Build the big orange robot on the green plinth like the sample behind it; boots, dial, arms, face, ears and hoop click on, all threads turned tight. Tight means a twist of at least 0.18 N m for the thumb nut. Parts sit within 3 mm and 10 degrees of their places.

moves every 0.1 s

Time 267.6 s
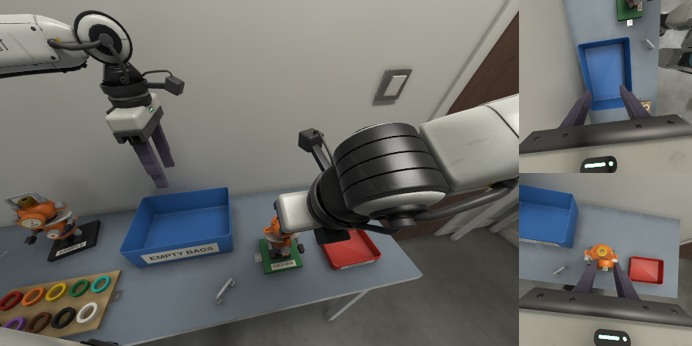C540 R520585305493591540598499519039e589488261 L442572333500600500519500402067e386509284 E513540

R496505497499500500500
R493509493498501500500
R493511493
R495510495
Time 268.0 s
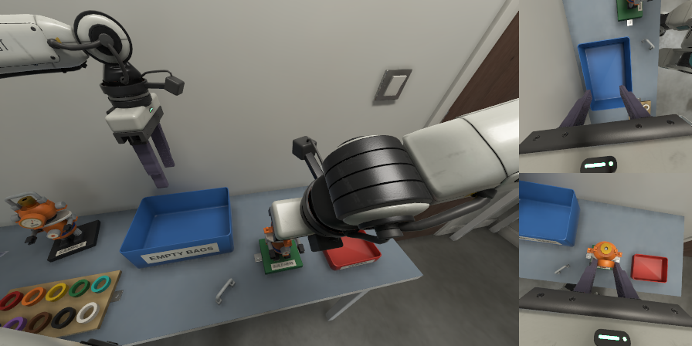C540 R518588303493592539598500518039e586489263 L442572333500600500519500402067e386509284 E513540

R498509498499500500500
R500508500
R500508500
R500508500
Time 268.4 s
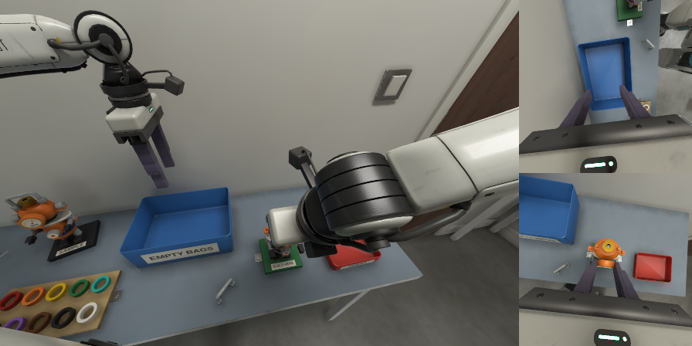C540 R518592303493592538598500518039e585490265 L442572333500600500519500402067e386509284 E513540

R500509500
R500509500e495500503
R500506500e495499502
Re498500501
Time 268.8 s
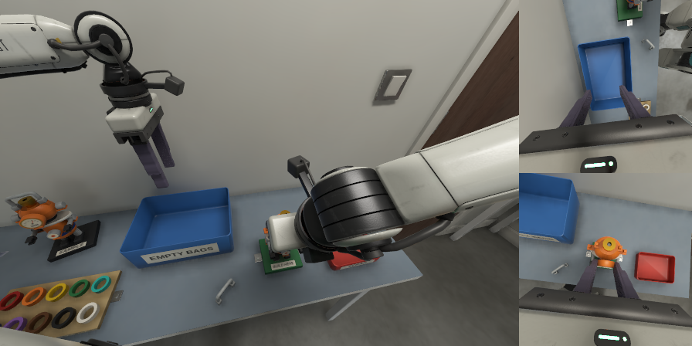C540 R518595303493592538598500518039e583491267 L442572333500600500519500402067e386509284 E513540

hold
hold
R500504500
R500507500
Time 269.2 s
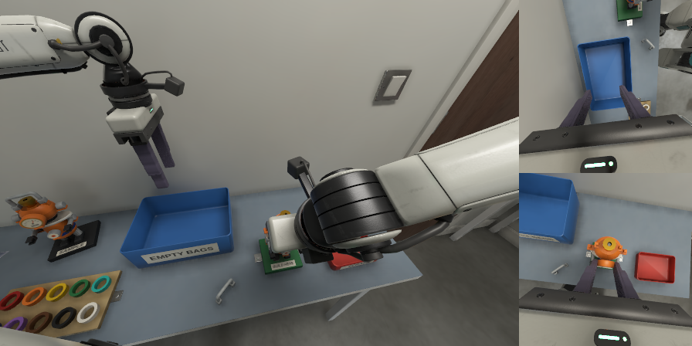C540 R517596303493592539598500518039e583491267 L442572333500600500519500402067e386509284 E513540

R500508500
hold
hold
R501507500
R501504500
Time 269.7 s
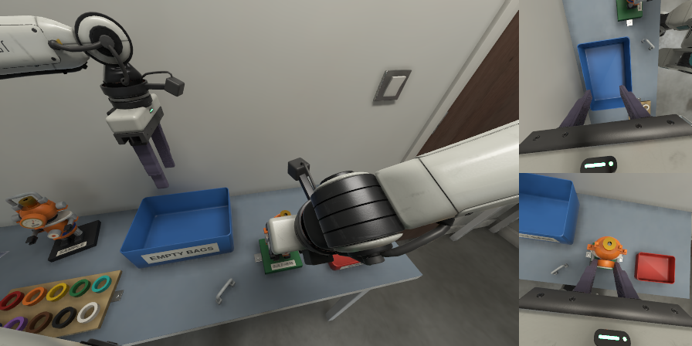C540 R518596303493592539598500518039e583491267 L442572333500600500519500402067e386509284 E513540

R500501500
R500500500
hold
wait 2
R500500500500500500512
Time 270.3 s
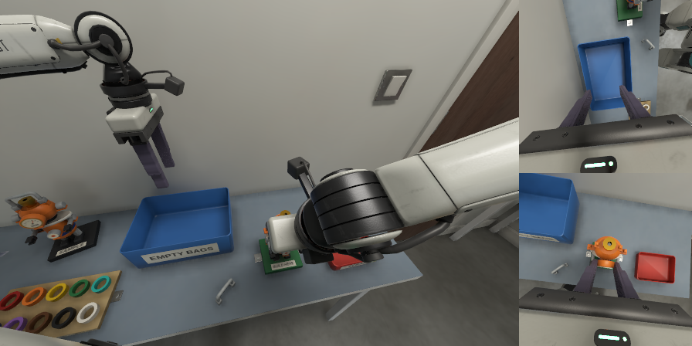C540 R517596303493592538598500518039e583491267 L442572333500600500519500402067e386509284 E513540

hold
hold
hold
R500498500
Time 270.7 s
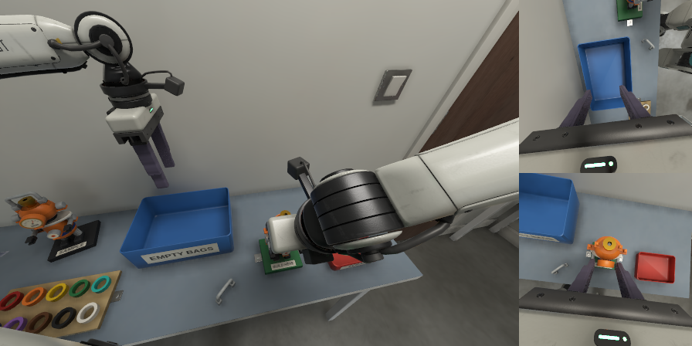C540 R518596303493592538598500518051e583491267 L442572333500600500519500402067e386509284 E513540

R500488500
R500474501
R500462500
R500456500
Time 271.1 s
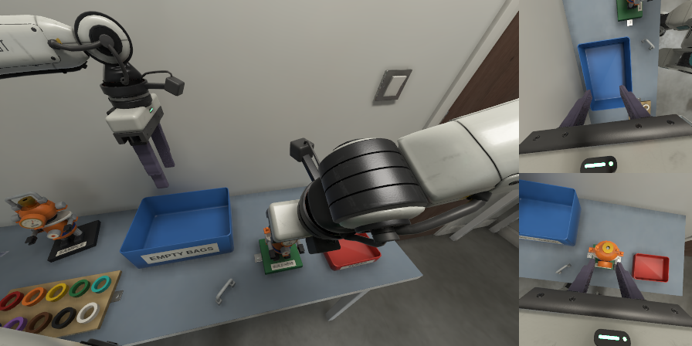C540 R517585303493592538598500518051e587488262 L442572333500600500519500402067e386509284 E513540

R500461500e509489482
R500471500e505491486
R500484500
hold
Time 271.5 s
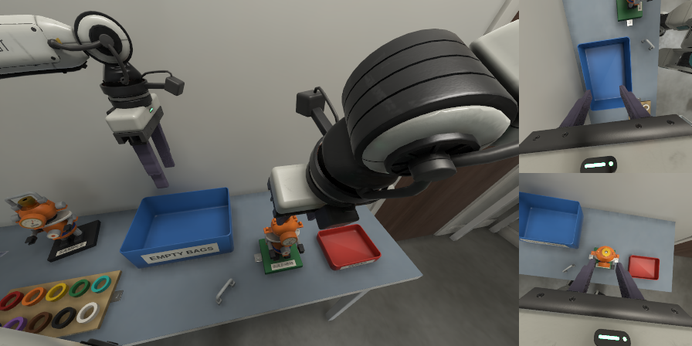C540 R518572303493592538598500518051e590484256 L442572333500600500519500402067e386509284 E513540

hold
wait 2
B500500501
B500500509
B500500523
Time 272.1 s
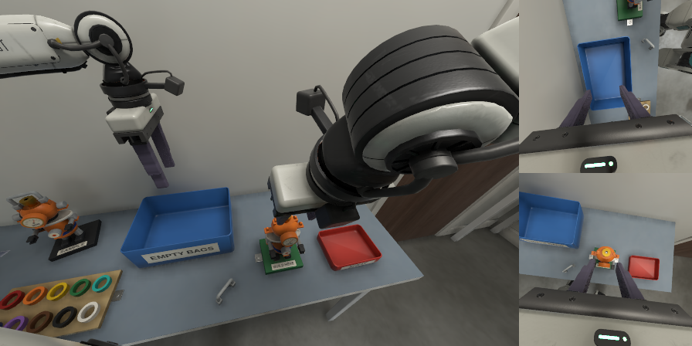C540 R518572303493592538598500518051e589484256 L442572333500600500519500402067e385509284 E513540

R499500500 L499500500 B500500539
L498500500 B500500553
R498500500 B500500562
L499500499 B500500567
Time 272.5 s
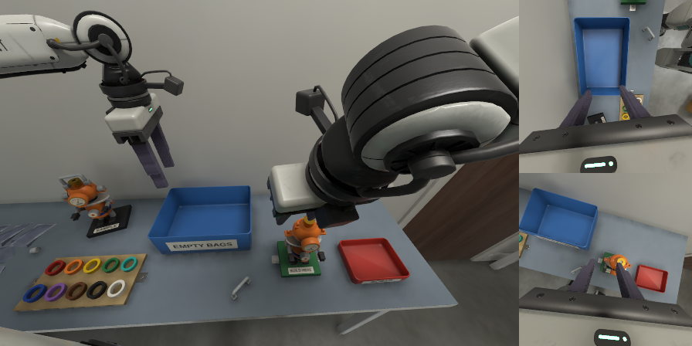C540 R517572303493592538598500518051e589484256 L442572333500600500519500402067e385509284 E513540

B500500568
L500500500500499500500 B500500564
B500500556
B500500544
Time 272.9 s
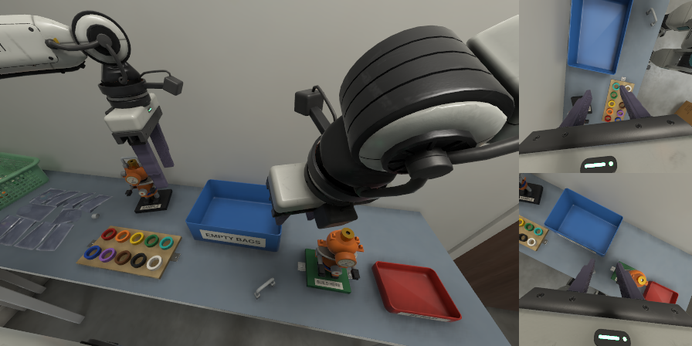C540 R517572303493592538598500518051e589484257 L442572333500600500520500402067e385509283 E513540

R501500500 B500500529
L501500500 B500500513
R502500500 L502500500
hold
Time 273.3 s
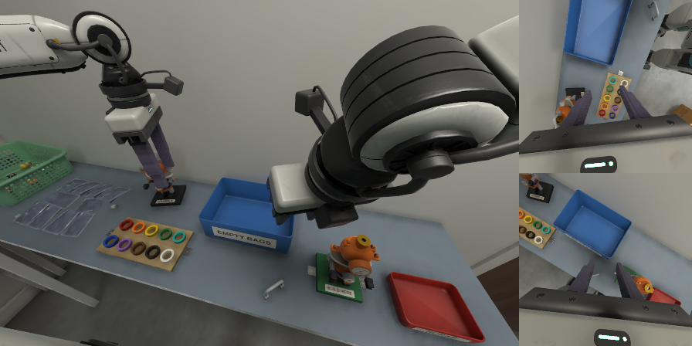C540 R517572303493592538598500518051e589484256 L442572333500600500520500402067e385509284 E513540

L500500500500501500500
hold
L500500500
hold
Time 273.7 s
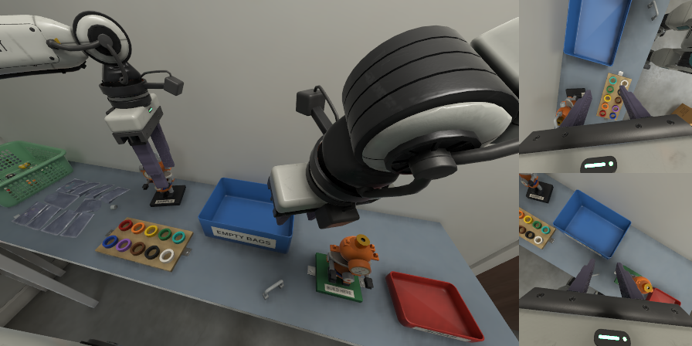C540 R518572303493592538598500518051e590484256 L442572333500600500519500402067e385509284 E513540

hold
hold
R508494499499500500500 L497494501500496500500
R520489498498500500500 L492490502500491499500
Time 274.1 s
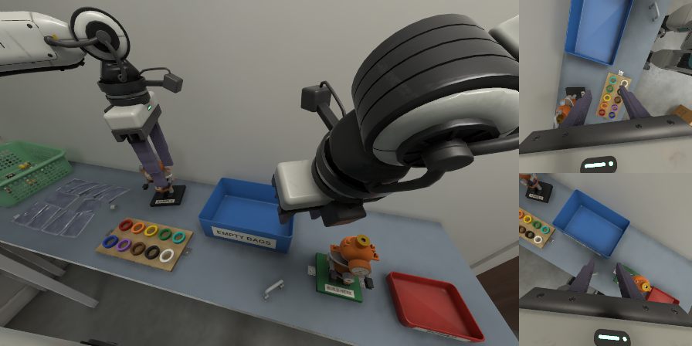C540 R520571303493593537598500518051e591485255 L441570333500600500523500403067e386509283 E513540

R540496496496500499500 L484496505501483498500
R557507493494500499500 L477506507501475498500
R565513493493500499500e550526471 L473512509501470498500e484520491
R567514492493500498500 L471514509501468498500
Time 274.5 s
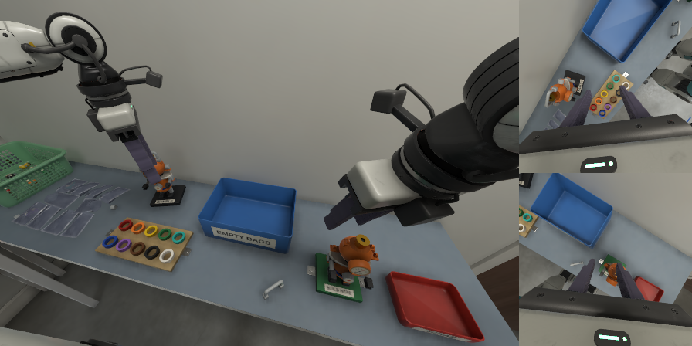C540 R544573300494595529598501518051e610493246 L431573336504600503558500419067e380514280 E513540

R567514492494500498500 L470515508501468498500
R568515492493500498500 L471515509502468499500
R569515492493500498500e528531465 L471515509502468499500
R568515493493500497500 L470515509502468499500
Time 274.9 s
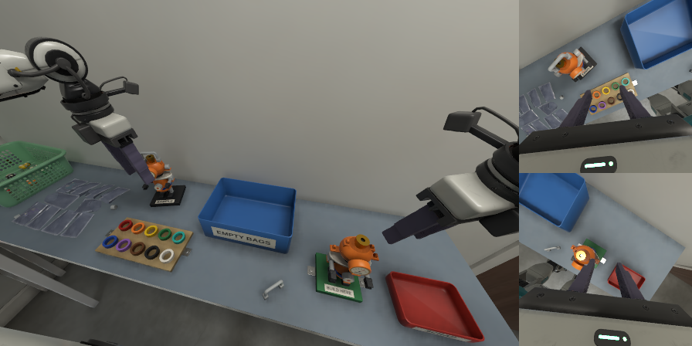C540 R574580297495598520598501518051e627508230 L418580340504600507590499456067e374522274 E513540

R568514493493500497500 L470515510503469500500
R569514493493501497500e515533476 L470515510503469500460e492519492
R569515493493501498500e511529479 L470515509503468500500
R569515493493500498500 L469515509502468500500
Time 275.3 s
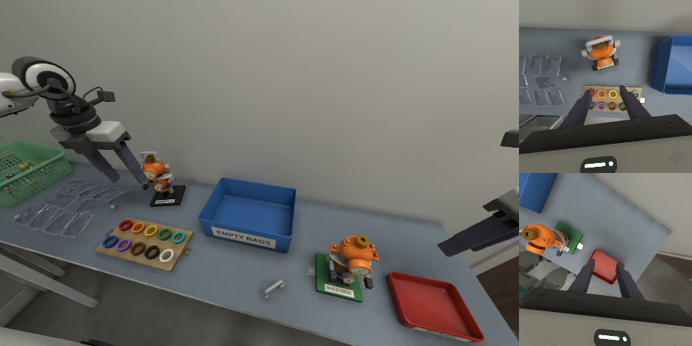C540 R603586293497600509598502518051e634521219 L405586344500599512600500502060e371529270 E513540

R567514493493500497500 L469514509503468501500
R563512493494500497500 L469515509503468501500
R551510494495500497500 L469515509503468501500
R538507497496500498500 L469515508502468502500
